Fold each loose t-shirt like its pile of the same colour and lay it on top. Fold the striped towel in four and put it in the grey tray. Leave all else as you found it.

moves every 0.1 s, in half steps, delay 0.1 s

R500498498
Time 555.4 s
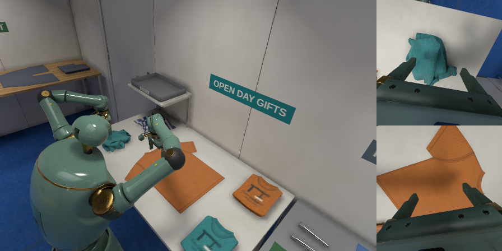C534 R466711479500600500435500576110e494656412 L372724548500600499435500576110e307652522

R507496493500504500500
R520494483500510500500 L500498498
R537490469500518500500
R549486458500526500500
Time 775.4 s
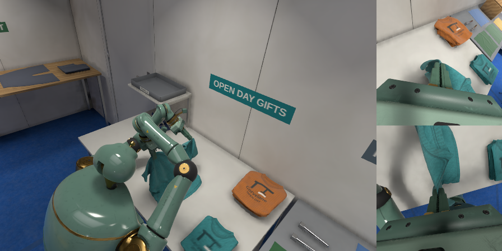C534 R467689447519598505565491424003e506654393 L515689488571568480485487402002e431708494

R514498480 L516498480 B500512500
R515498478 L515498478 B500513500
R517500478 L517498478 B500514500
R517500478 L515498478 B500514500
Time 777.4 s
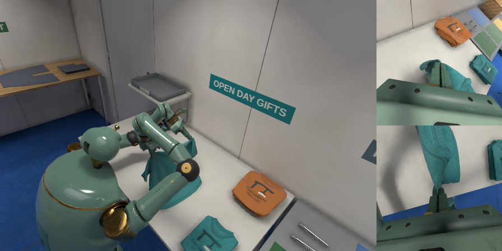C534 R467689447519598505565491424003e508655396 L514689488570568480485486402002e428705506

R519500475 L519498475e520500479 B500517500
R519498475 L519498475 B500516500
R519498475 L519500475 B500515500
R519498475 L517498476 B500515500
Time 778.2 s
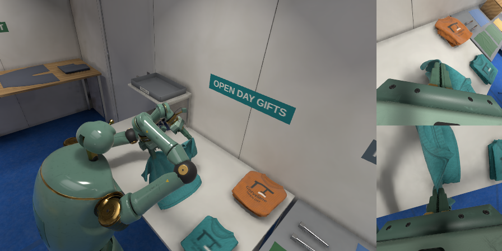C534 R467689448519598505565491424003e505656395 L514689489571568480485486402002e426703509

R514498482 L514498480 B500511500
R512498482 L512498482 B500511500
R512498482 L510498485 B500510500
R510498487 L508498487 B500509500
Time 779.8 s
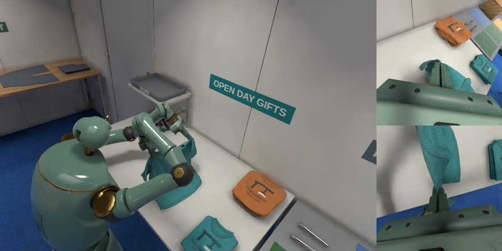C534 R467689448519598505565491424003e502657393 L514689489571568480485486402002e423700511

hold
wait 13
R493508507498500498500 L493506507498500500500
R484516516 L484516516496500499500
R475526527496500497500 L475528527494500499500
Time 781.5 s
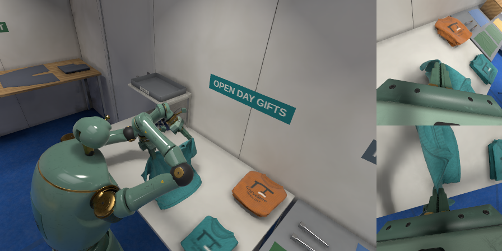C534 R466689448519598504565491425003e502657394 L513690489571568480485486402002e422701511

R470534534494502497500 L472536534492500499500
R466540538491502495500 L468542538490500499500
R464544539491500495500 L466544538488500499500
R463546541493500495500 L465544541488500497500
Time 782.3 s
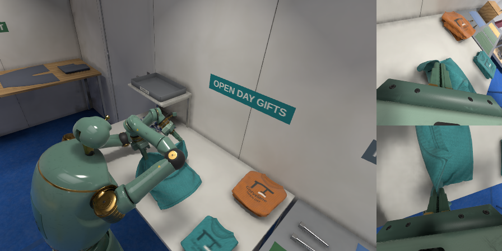C534 R453707464525597493563478426003e493662420 L500707505572562471485473405002e408722522

R463548541496500497500 L464548539488500501500e461544507
R464548539496500499500 L466548538488500501500
R464548537496500500500 L466548538488500501500
R464548539496500500500 L464548539488502503500
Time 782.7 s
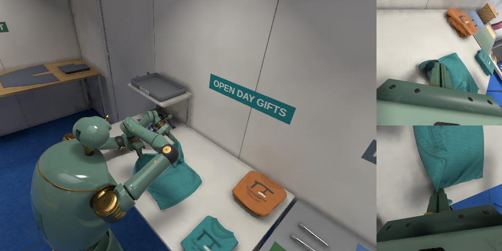C534 R445717473527595488562473426003e486668432 L493718513572560465485464408002e399731524

R467550540 L464548539490502503500
R466550538498500500500e461542543 L467550540488500503500
R508482487500500500500e511492489 L500498500500500500500
Re527470471
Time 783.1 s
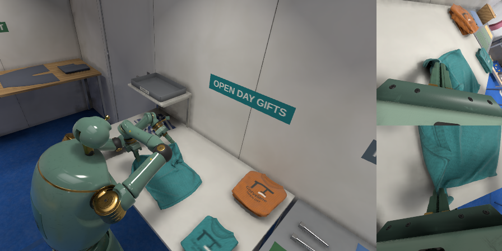C534 R438728481527595485562471427003e478675441 L489723518572559462485460410002e394734525

hold
hold
hold
hold
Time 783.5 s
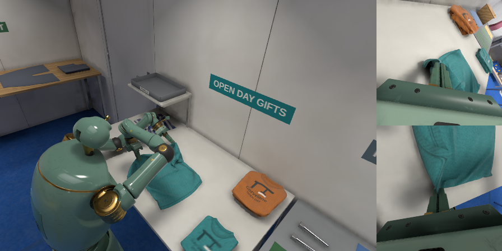C534 R441723478527595486562471427003e481672438 L489723518572559462485460410002e394734526

hold
hold
hold
hold
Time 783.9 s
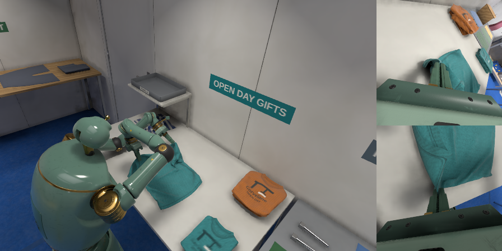C534 R441723478527595486562471427003e481672438 L489723518572559462485460410002e394734526

hold
hold
hold
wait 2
Le491492511
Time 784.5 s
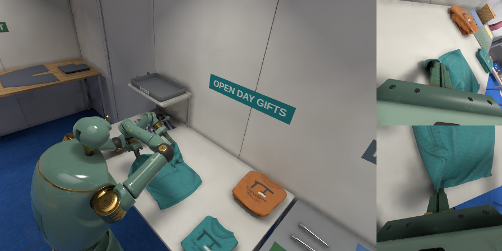C534 R441723478527595486562471427003e481672438 L489723518572559462485460410002e394734526

L500498498e474476533
L498496498e464460549
L498496498e460450551
Le463446547
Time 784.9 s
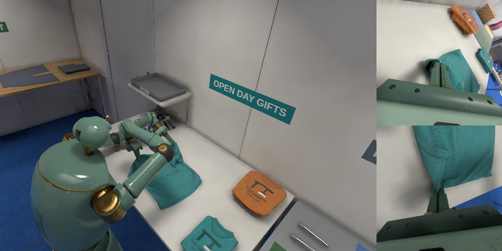C534 R441723478527595486562471427003e481672438 L489723518572559462486460410002e390730531

L500496498e467442542
Le470440538
Le474438531
L498498498500502500500e477436527
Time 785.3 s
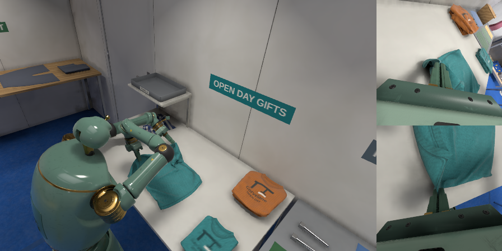C534 R441723478527595486562471427003e481672438 L489723518572559463486460410002e383718541

Le481434523
L500498498e484436518
Le487440512
L498498498
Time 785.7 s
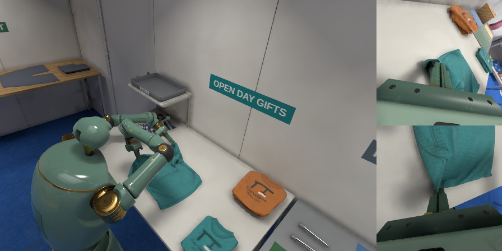C534 R441723478527595486562471427003e481672438 L489723518572559462485460410002e379704545

hold
hold
hold
hold
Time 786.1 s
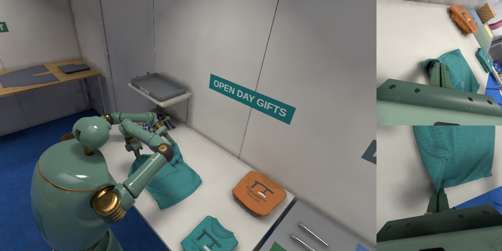C534 R441723478527595486562471427003e481672438 L489723518572559462485460410002e378700546

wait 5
R496500500 L498500500498498502500
R494502503 L496500502495494507500
R493504505 L493502507494490513500e500480502
R493504507500500502500 L491504509492488515500
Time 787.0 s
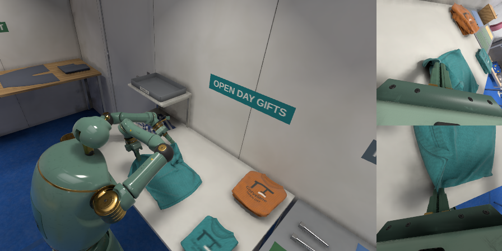C534 R440724478527595485562471427003e481672438 L488723519571560463489457410002e378699546

R491506509 L491504509490486517500
R489506511 L491506509490484519500
R489506511 L489506509490484519500
R489506509500502502500 L489506509490486519500
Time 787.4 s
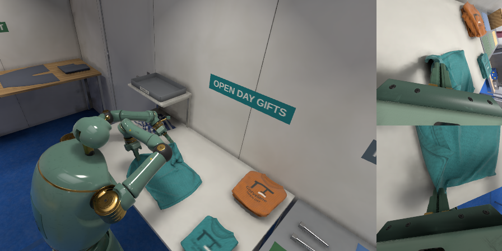C534 R439725481526595485562472427003e479673440 L486725521566567466505451413002e379695546

R491506509 L491504509490486517500
R493504509 L491504507492486517500
R493504507 L491504507494490515500
R492502503 L495502505495492511500
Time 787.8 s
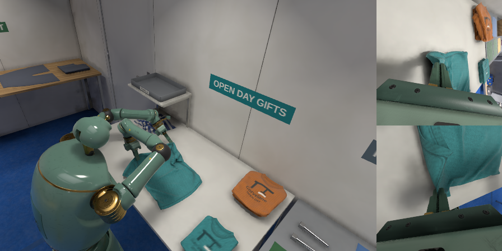C534 R437726483525596485562473426003e477674441 L484726523560573468521447418002e379692546

L498500502
hold
hold
R500498500498500500500
hold
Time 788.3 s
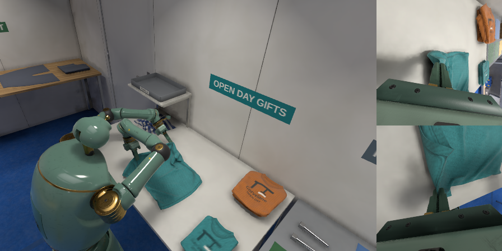C534 R436727483525596485562473426003e477674442 L484727524559574468525446420002e380691546

R498502500 L496500500
R495506505 L495506505500500502500
R489512509500500502500 L489512509499498506500
R484520516 L484520516497498508500
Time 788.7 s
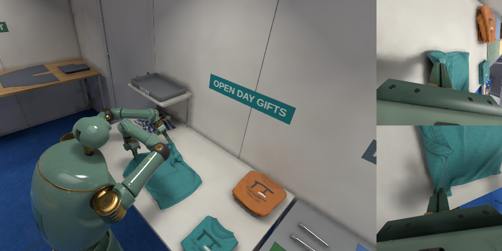C534 R436727484525596484562472427003e476675443 L484727524558575468525446419002e380691546

R482524520 L481524523499498510500
R481526523502500500500 L479526523499498512500e494498501
R483524522502500502500 L480524521499498512500e496496500
R486518516 L486518514499498508500
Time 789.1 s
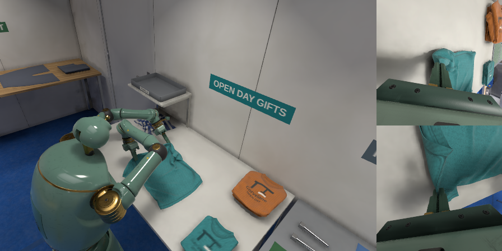C534 R433732488524596485562473427003e472678446 L480732529553578468530447420002e378692546

R491512509 L491512509499498506500
hold
L498498500
R498498498
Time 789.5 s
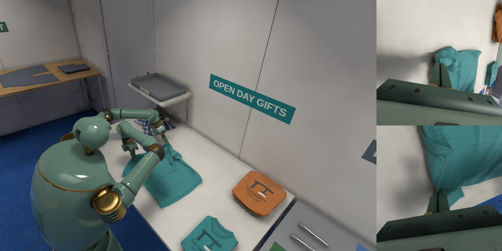C534 R431735491523596485562474426003e470681448 L478735531550581468533448421002e378692546

hold
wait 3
B500501500
B500510500
B500523500
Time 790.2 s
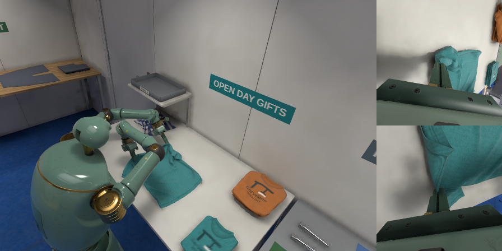C534 R430735491523596485562474426003e470681448 L478735531550581468533448421002e378692547

B500534500
L496500502 B500537500
B500532500
B500520500
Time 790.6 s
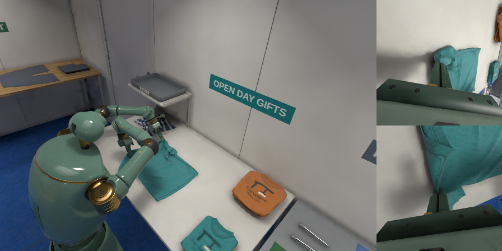C534 R421735502523596485562474426003e462681457 L468735543550581468533448421002e370692556

hold
hold
hold
hold
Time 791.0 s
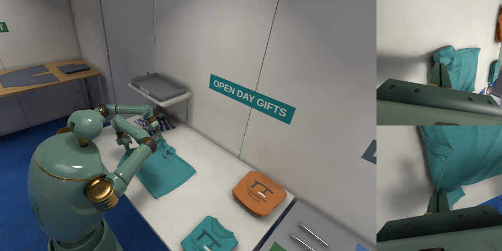C534 R419735504523596485562474426003e458681461 L467735544550581468533448421002e367692560

hold
hold
hold
hold
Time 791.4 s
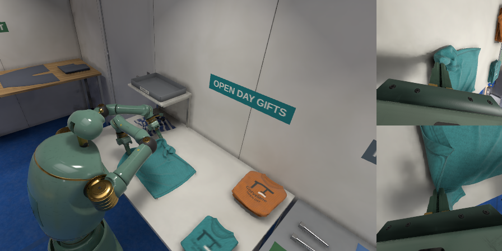C534 R419735504523596485562474426003e458681461 L466735545550581468533448421002e367692560

hold
R494504503 L497504504500498500500
R489512509502500500500 L493512509502496502500
R484522514 L488522516502492502500
R482530518504500501500 L484530520504490501500
R480534519504500503500 L484536520504490503500
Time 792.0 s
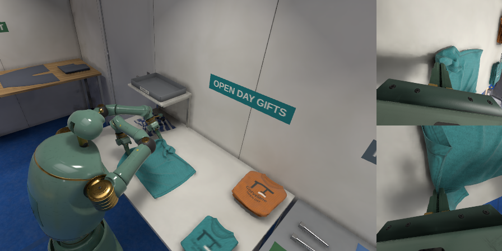C534 R417738506523596486562474426003e456682462 L465738547550581470536449422002e365693560

R482534518504500503500 L486536518506490503500
R485528512504500503500 L490530513506492503500
R489520507504500503500 L493520509
L496508502504498501500
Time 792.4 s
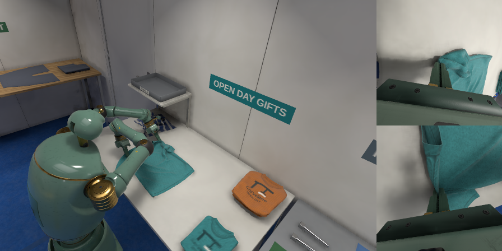C534 R413745510521597489563478426003e453688464 L462746550550583477542453423002e363695561

R500502500 L500502500502498500500
L500498498
hold
hold
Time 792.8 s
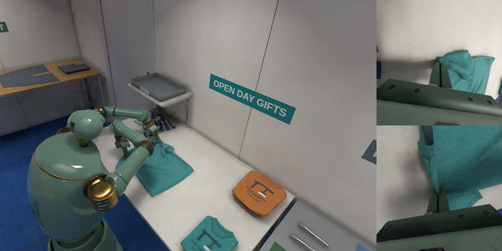C534 R413746510520598490563479425003e454689464 L462747551550584478543454422002e362696561

hold
R498498500500500500519 L500498500500500500520
hold
hold
R500500498
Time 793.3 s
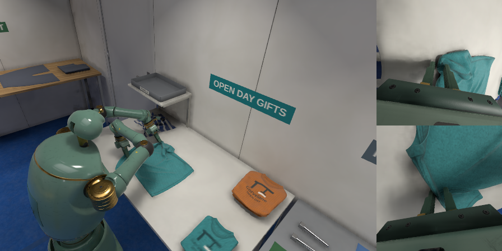C534 R413746510520598490563479425022e453689464 L462747551550584478543454423022e362696561

hold
hold
hold
hold
hold
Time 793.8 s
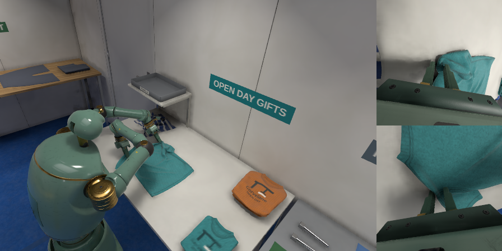C534 R413746510520598490563479425022e454689464 L462747551550584478543454423022e362696561

L498498500
R498498500
hold
hold
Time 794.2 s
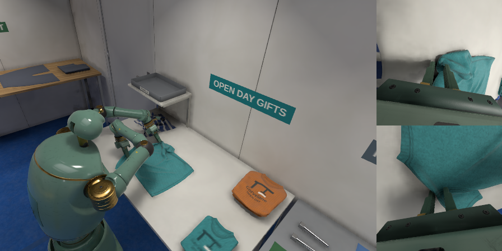C534 R413746510520598490563479425022e453689464 L462747551550584478543454423022e362696561

hold
hold
hold
R500480500504500501505 L496484500506498503504
R502462500507500505504 L492468503513494504503
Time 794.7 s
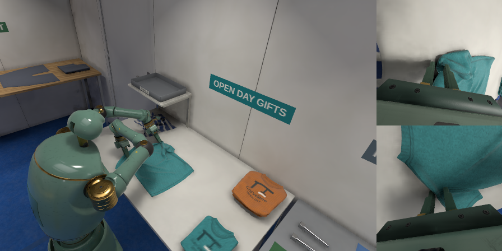C534 R413746511520598490563480425022e453689465 L462747551550584479544455422022e362696561

R509448495507500507500 L496458499515494506500e506458499
R521442489507500507500 L503460496515492508504e517454494
R548440478507500507500 L514460486515492510500
R572442467507500505500 L521462477517492510503
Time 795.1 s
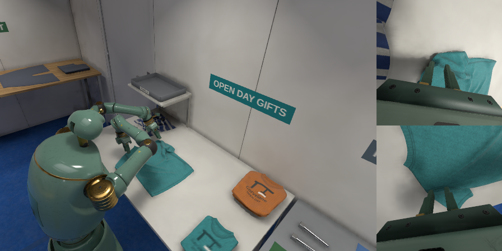C534 R416735509515599495564487424026e459685462 L462738551546588491550465421026e364688561

R588456463505500505500 L527472474517492510500
R592468462503500508503e579496436 L527480474515492510500
R590480465503500506500 L523486477511494509500
R589488467500500504504 L518492480507496505500
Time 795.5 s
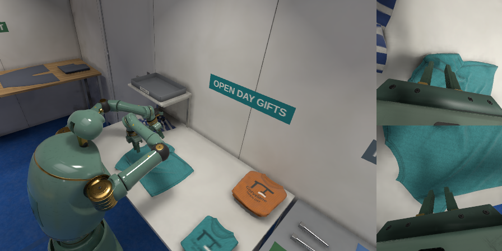C534 R435726502510600500565493424029e475680449 L467733546540592503556479420028e373680557

R587492471499500504500 L516492482504498503500
R589494473499500504500 L516494484506498503505
R593494472500500504500 L516496482507498505500
R595494472500502504500 L514496484504498503500
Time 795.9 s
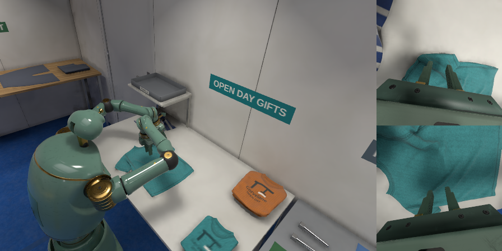C534 R454725496506600500565496424030e487680435 L471732542537593508558484420033e380678553

R596496474499502504504 L514494484504496503500
R596496478500500504500 L512496484506498503500
R594496480 L514498484506498503500
R595498482500500502500 L514498484504498503503
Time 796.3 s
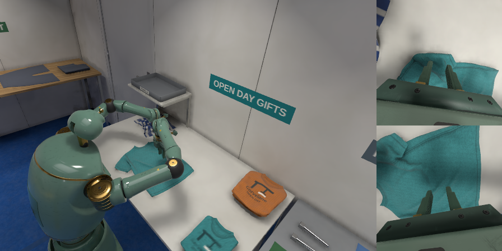C534 R475724491502600500565499424034e493680423 L474731539534593513560489421033e385676550

R593498487499500504500 L514498484504496503500
R591500489499500504500 L516500484505496505497
R588510491497500504500 L516504484507498505500
R588520495497500504500 L516506484507498505500
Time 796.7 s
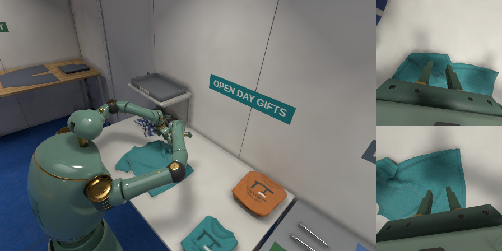C534 R495724488499600499565500424034e496679416 L478731536530594517562494422033e391674545

R583526500496500502500 L514508486504496503500
R575530501496500502500 L512510486504496503500
R559528503496500502500 L511510491504498503500
R543520503 L507508493
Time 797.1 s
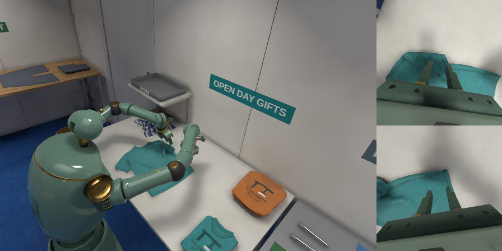C534 R513730488495600496565500424034e495680419 L481734533527594521564499423033e396675541

R523510503 L503502496
L500498498502500500500
Le501492496
hold
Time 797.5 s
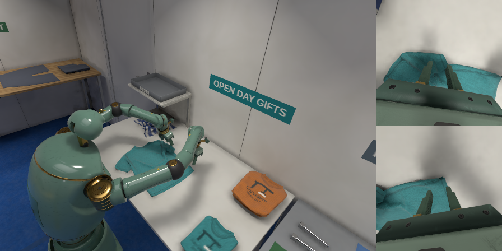C534 R517732488495600496565500424034e494682423 L482734533526594522564500423033e398675539

hold
R498508500498500502500 L500508502498500502500
R496520500497500504500 L501516508495500505500
R494534503493502507500 L503526512491500509500
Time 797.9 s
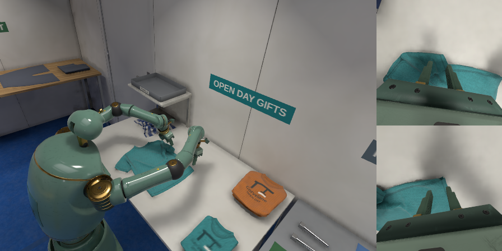C534 R517733488494600495565500424034e494682423 L482736533525594521564500423033e398675538

R495542505491502509500 L504534516489500511500
R493548505491500511500 L504538518489500511500
R493548505493500511500 L504536518491498511500
R494538503493500507500 L501528512493498509500
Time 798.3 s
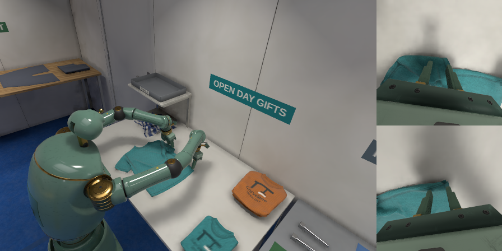C534 R516743489487599489564500423034e491687429 L483743537517598514565500424033e402681537

R496524500495500505500 L501520508495500505500
hold
R500502500 L498502502
L498498500500500500500
